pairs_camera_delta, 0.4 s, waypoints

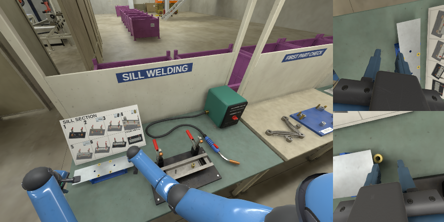R -201 319 886, -13 44 89, 95 -22 24, 37. L -484 364 630, -18 58 79, 4 -80 60, 32. Base. Camera 887, 0 -75 -66

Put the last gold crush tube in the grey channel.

R: position x=-45 y=+10 z=-12 rotation rx=+0.0 ry=-0.2 rz=+0.0 grip=+1 | L: position x=-1 y=+0 z=+0 rotation rx=+0.0 ry=+0.0 rz=+0.0 | base forward=+0 left=+0 turn_left=+0.0
